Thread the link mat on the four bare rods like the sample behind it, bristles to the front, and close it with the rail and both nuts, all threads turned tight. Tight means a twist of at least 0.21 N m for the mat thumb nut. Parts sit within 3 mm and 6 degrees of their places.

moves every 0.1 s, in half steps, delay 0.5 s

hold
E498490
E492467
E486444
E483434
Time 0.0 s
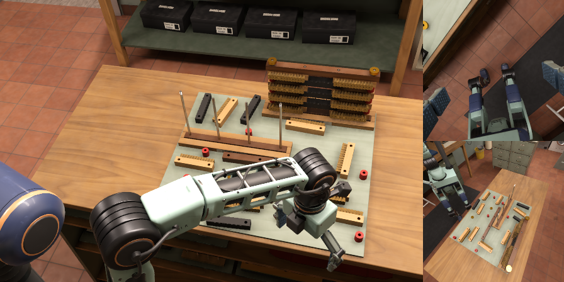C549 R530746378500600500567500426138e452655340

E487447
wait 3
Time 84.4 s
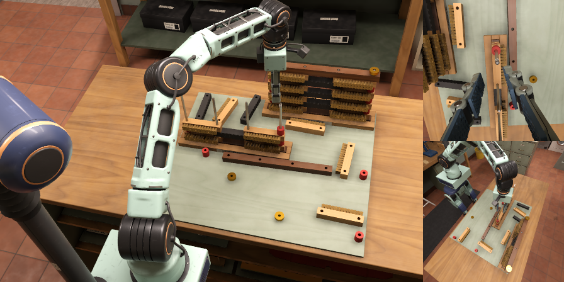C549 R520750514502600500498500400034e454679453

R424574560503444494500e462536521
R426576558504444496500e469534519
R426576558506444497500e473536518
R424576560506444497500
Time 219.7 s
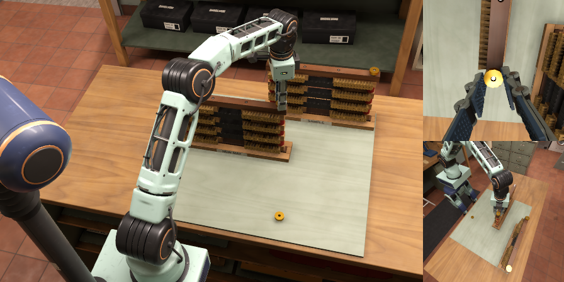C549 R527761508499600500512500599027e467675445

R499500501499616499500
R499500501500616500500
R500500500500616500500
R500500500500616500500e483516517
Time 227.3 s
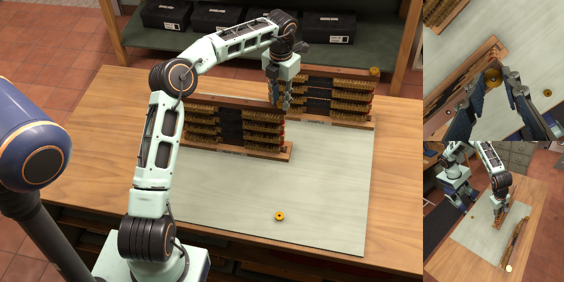C549 R527761508500600500558500419028e458681453

R500498500500546500500
R500498500500548500500
R500498500500546500500
R500498500500546500500e494512508
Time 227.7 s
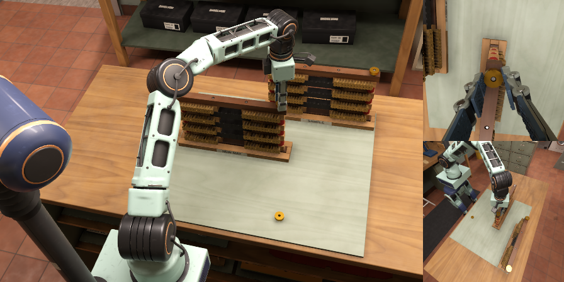C549 R527762508500600500502500400028e456684455

R500498500500546500500
R500498500500548500500
R500498500500544500500
R500498500500534500500
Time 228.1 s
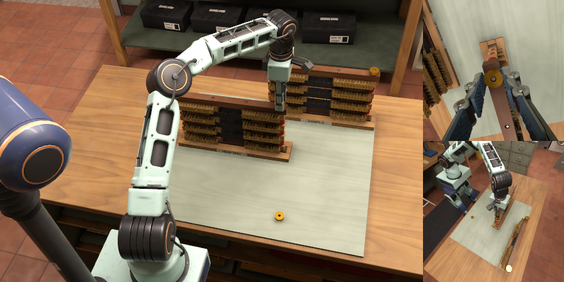C549 R527762508500600500463500407028e455685456

R500498500500524500500
R500498500500520500500
R500500500500492500500
hold
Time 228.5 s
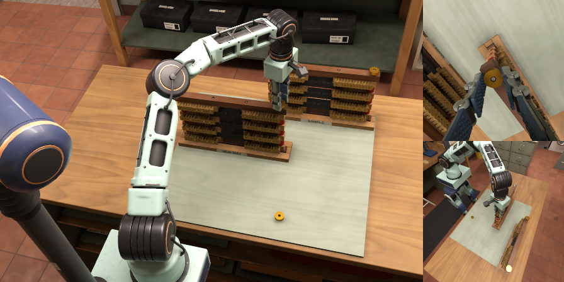C549 R527762508500600501437500422028e454687458

hold
hold
hold
R500500500500510500500
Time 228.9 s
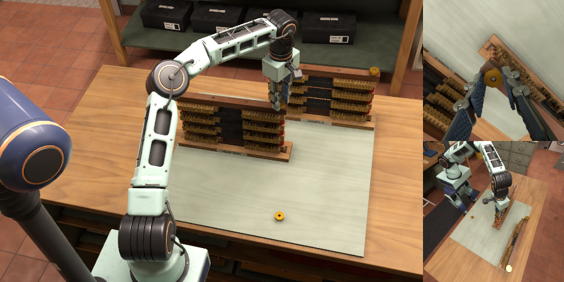C549 R527762508500600500427500432029e454687458

R500500500500520500500
R500500500500524500500
R500500500500520500500
R500500500500512500500
R500500500500506500500
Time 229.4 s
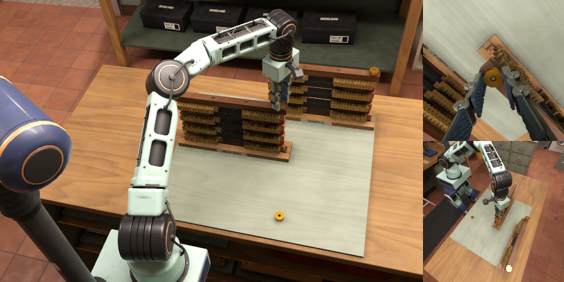C549 R527762508500600501430500428028e454687458

hold
hold
R500498500500520500500
R500498500499540499500
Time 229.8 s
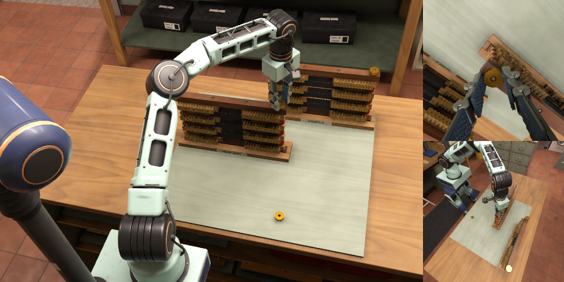C549 R527762508500600500421500438029e454687458

R500498500499546499500
R501498499500546500500
R501498499500548500500e496512507
R500498500500548500500
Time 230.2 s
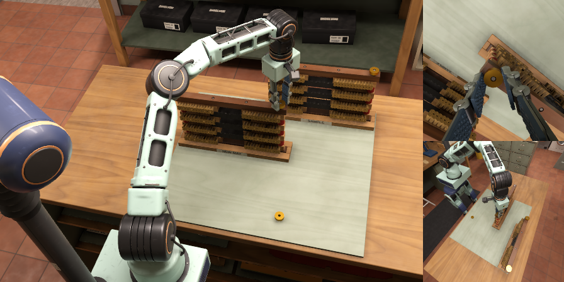C549 R527762508500600500418500443029e454687458

R500498500500544500500
R500498500500548500500
R500500500500494500500
hold
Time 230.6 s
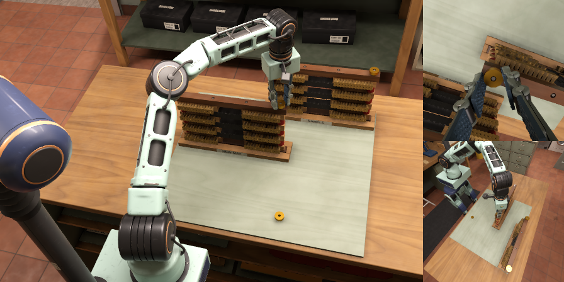C549 R527762508500600500403500475027e453689459

hold
hold
hold
R500500500500508500500
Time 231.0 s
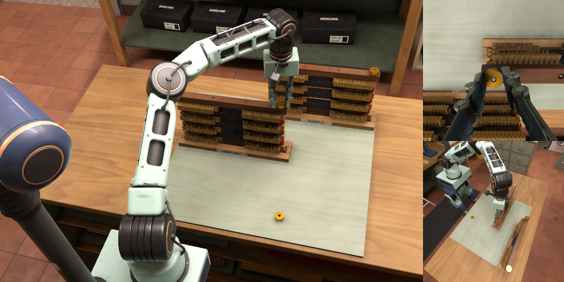C549 R527761508500600500400500494027e453690460

R500500500500516500500
R500500500500522500500
R500500500500522500500
R500500500500516500500
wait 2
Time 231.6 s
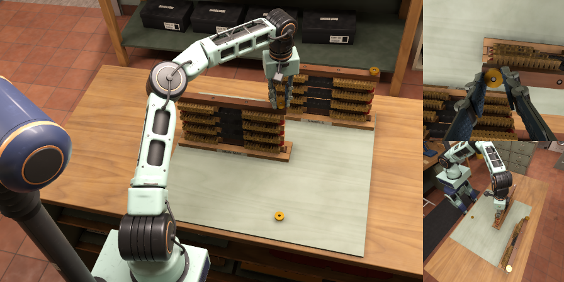C549 R527761508500600500400500492027e453690459

R501500499500504500514
hold
hold
hold
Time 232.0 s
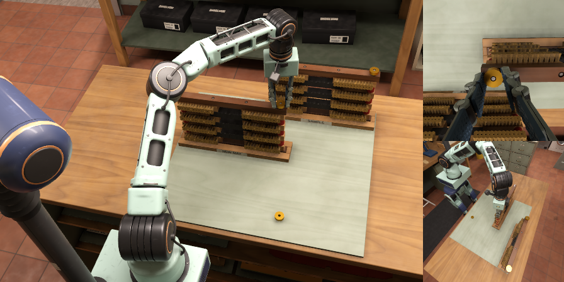C549 R527761508500600500400500502027e453690460

hold
hold
R500480500
R499460493500494500500
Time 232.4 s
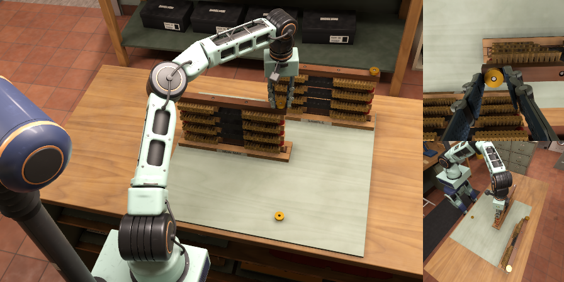C549 R527761508500600500400500503042e453690460

R498446460500474500500e483464483
R493446424500454500503e464444471
R490458398500438500503
R490476387500428500500
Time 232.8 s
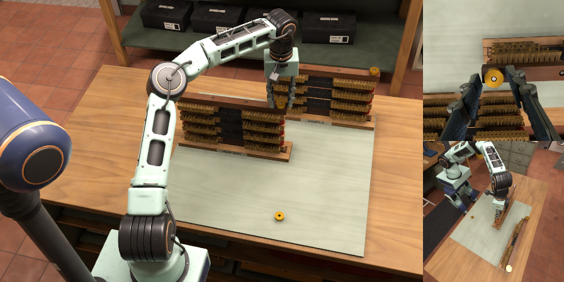C549 R527760508500600500400500504042e453690459

R492486385499424501500
R490490392499422501500
R491492399497422500500e485440436
R493494401497422500500e490444435
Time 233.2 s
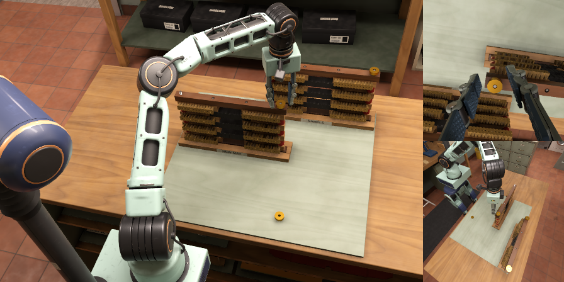C549 R526749494501600500404501473045e446678453

R493496404497422500500e497446428
R493502407497424500500e502448422
R493522415497424500500e508458428
R494544425499422501500e516470442
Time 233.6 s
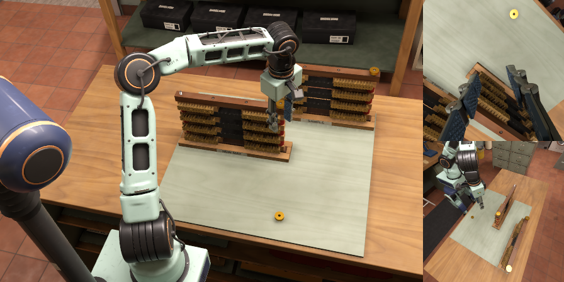C549 R523747470500600501434501425045e441662438

R498566449500422500500e523488472
R499584470500422500500
R499596490499424499500
R500600497499424499500
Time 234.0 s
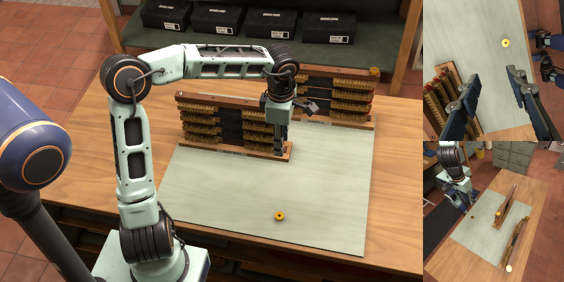C549 R521748450500600500487500401045e442651422

R500604500500422500500
R500610500500424500500
R501614501501428499500
R500608500501436499500
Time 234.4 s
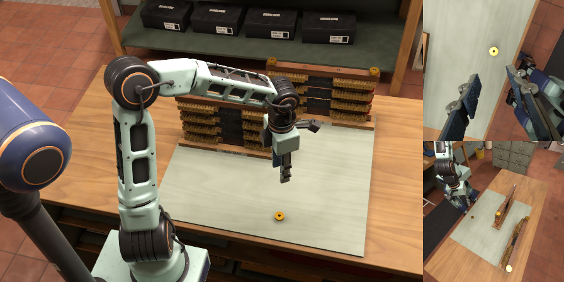C549 R521766443500600500543500410045e448651420

R500584500501454499500
R500552500501474499500
R500524500500488500500e513512510
R500506500e501504507
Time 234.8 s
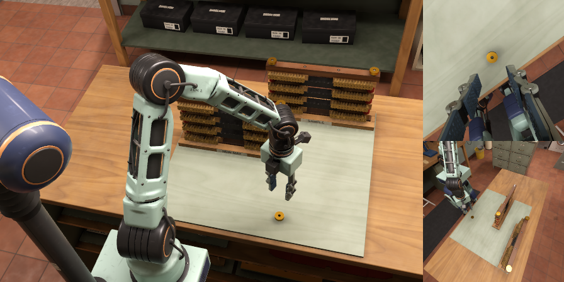C549 R521790443500600500585500447045e460657428

Re496500501
R500500500501500499500
hold
hold
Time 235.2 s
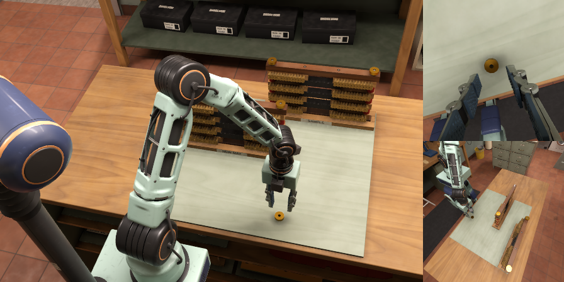C549 R521803442500600500595500469045e468663432

R499518501
R499540501
R499560501
R499564501
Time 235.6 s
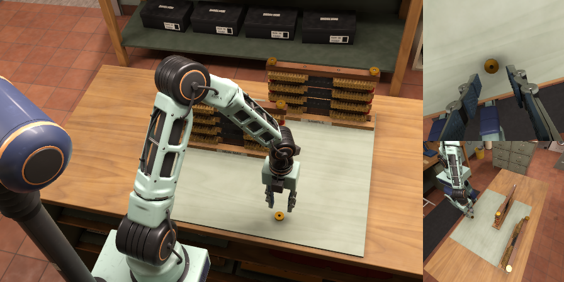C549 R521803442500600500595500469045e468663432

R497550500
R500528500
R500512500
hold
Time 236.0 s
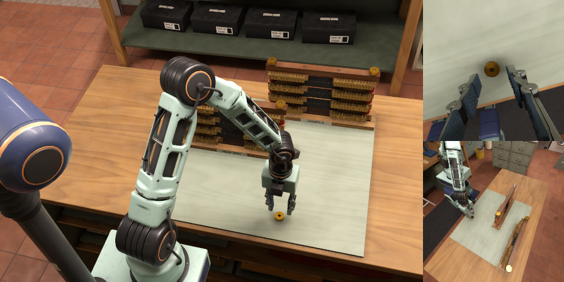C549 R521811443500600500595500469045e472667434

R500500500
hold
R500500500500500500460
R500500500500500500460
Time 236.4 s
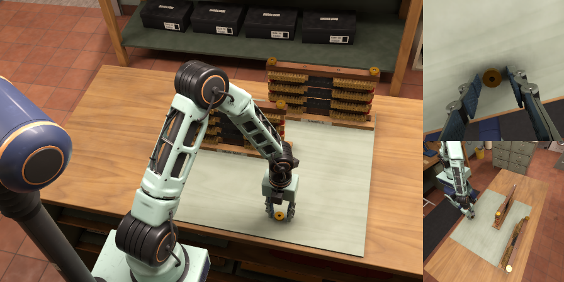C549 R520819443500600500595500469045e477671436

R500500500500500500460
R500500500500500500462
hold
hold
R500496500
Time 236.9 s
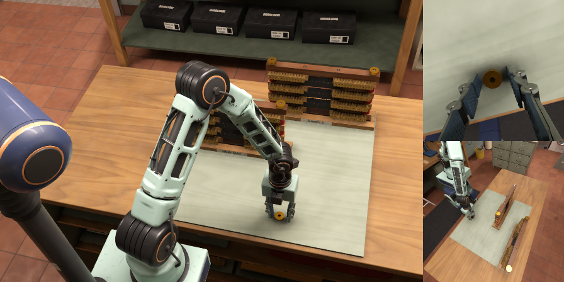C549 R520819443500600500595500469038e477671436

R499482501
R491466508500496500500
R471448531500482500500
R450438552500466500500e428462498
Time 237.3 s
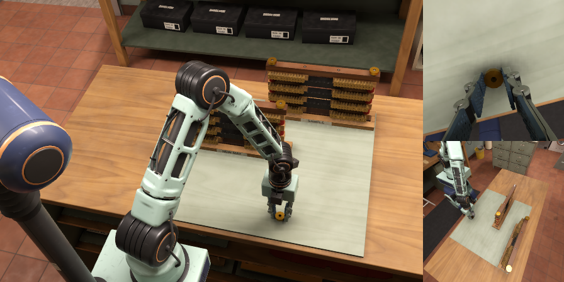C549 R520819443500600500595500469029e477671436

R435436566499452501500e422464495
R433442571497442500500
R433444574500434500500
R431446573501430501500
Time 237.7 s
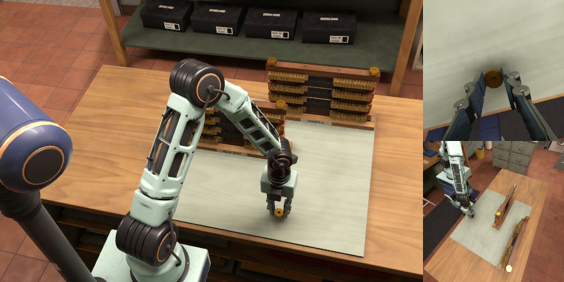C549 R518812446500600501597500475029e472667435

R433446571501426501500
R435448568500428500500
R437452564499428501500
R440452564499426501500
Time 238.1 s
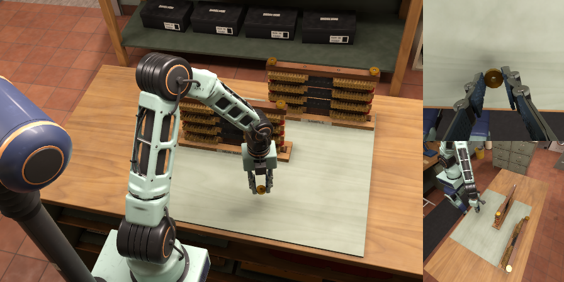C549 R503798461501600500599499517029e456659432

R441452563501428501500e482492493
R440452564501426501500
R441454563501428501500
R441454563500428500500
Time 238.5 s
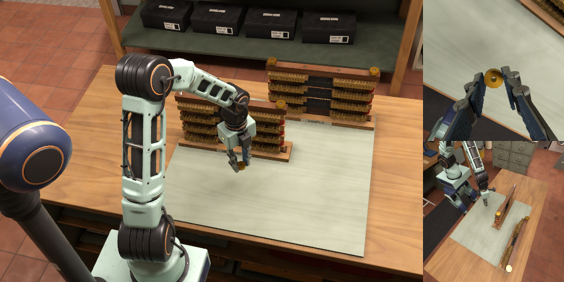C549 R488786478501600499570500571029e449655428

R440452564500428500500
R438450566501428501500
R437450567500428503500
R435448568500428500500
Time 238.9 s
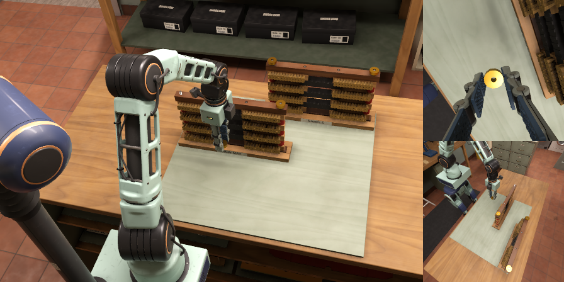C549 R476776491500600500528500596029e446654427

R431446573500428500500
R428446575501430501500
R430452574501438501500e482532542
R434464570501448501500
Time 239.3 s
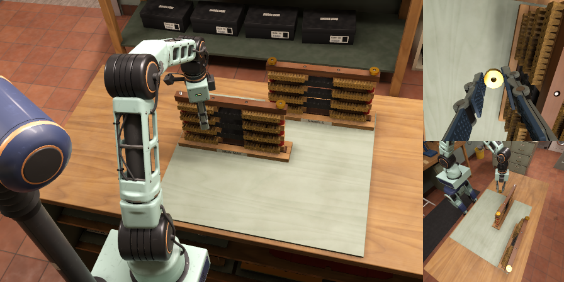C549 R463765505500600500473500596029e444655429

R453492549501464501500
R478516524501478501500
R496516507501490501500
hold
